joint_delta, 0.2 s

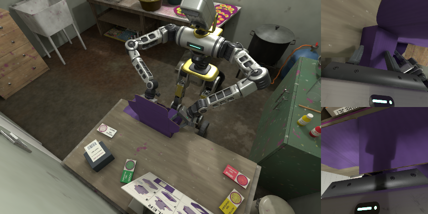R joints 88 30 -114 98 -131 57 -95, 538 -113 41, 54 2 -84, -5 100 0, 2. L joints 109 41 -134 101 -78 16 60, 524 120 100, 40 -52 -76, 4 -81 58, 60. Torso joints 437. Base. Camera 983 377 969, -47 -37 -80, -57 82 -5

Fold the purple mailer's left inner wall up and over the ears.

R492500496500489494506499 L517424489492361569666498 T499 B500500500
